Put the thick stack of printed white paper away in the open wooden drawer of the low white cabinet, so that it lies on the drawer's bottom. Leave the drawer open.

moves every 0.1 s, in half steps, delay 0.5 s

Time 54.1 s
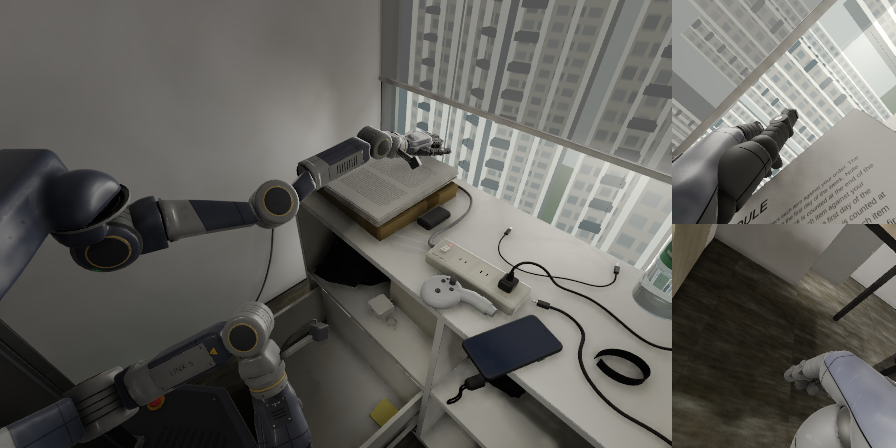C541 R472672309501600503537502407096t515488623i521606624m504606625r487607622l472604602e389650319 L554645480531590531426543448000t564404580i523419605m504416611r486422606l468432591e458615402

L474500478r501503498
L477500481i500503498
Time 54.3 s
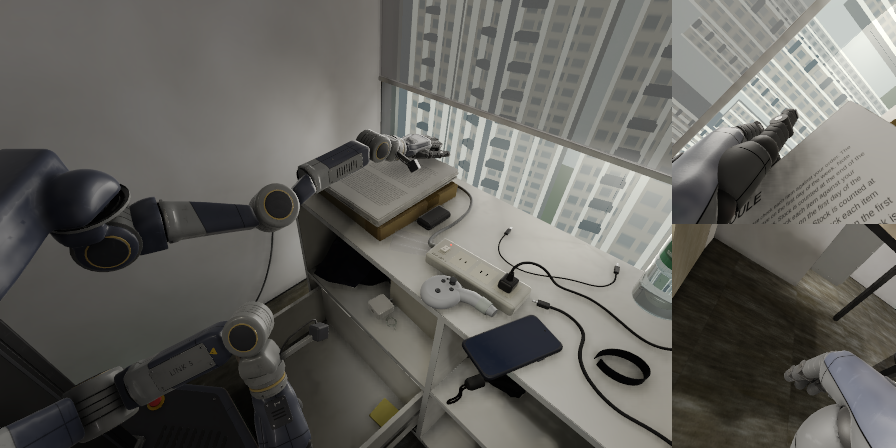C541 R472672309501600503537502407096t515488623i521606624m504606625r487607622l472604602e389650319 L553646479531590531426543448000t564404580i523419605m504416611r486422606l468432591e458618399

L483500485i500504498r500504498
L487498490
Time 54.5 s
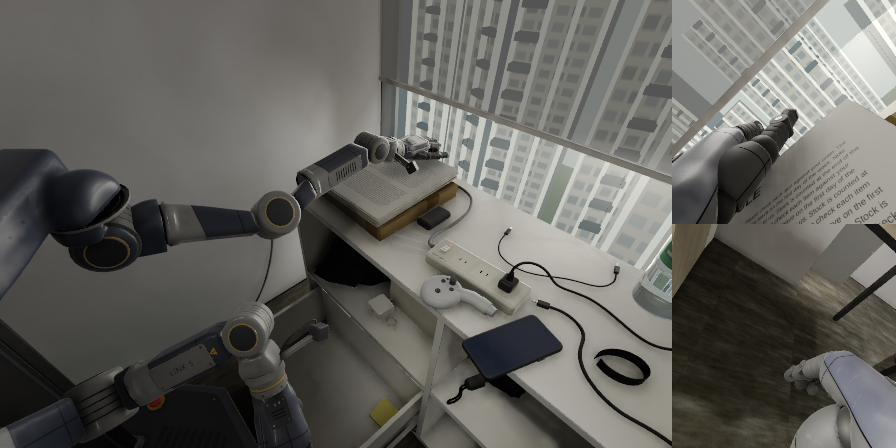C541 R472672309501600503537502407096t515488623i521606624m504606625r487607622l472604602e389650319 L552646478531590531426543448000t564404580i523417606m504416611r486419607l468431591e459621396

L493494494i500504499r500504498
L499488498r500505498
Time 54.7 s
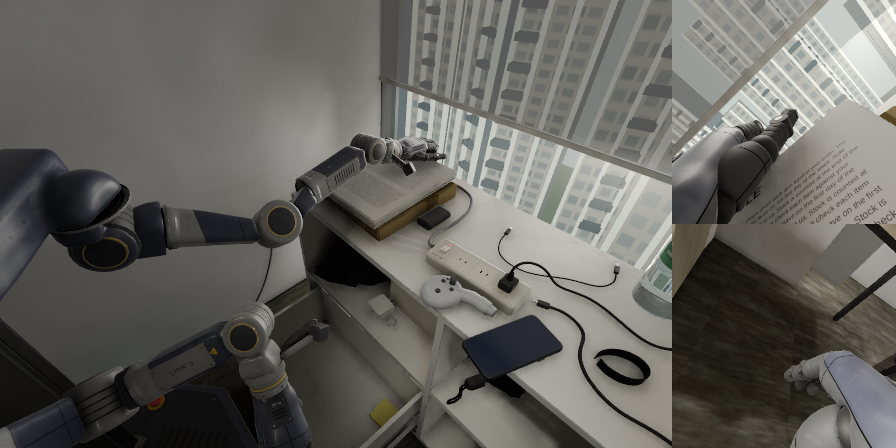C541 R472672309501600503537502407096t515488623i521606624m504606625r487607622l472604602e389650319 L549646476531590531426543449000t564404580i523417606m504416611r487419607l468432591e459624392

L500474500
L498460501i500502499
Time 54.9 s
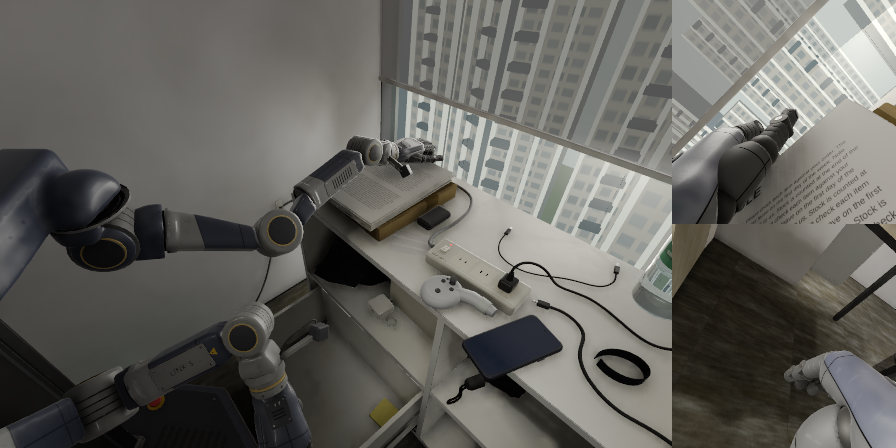C541 R472672309501600503537502407096t515488623i521606624m504606625r487607622l472604602e389650319 L548646475530590531426543449000t564404580i523418606m504416611r487419606l468432591e459625391

L494454496r500501500
L493456492i500498501r500498501e507484491
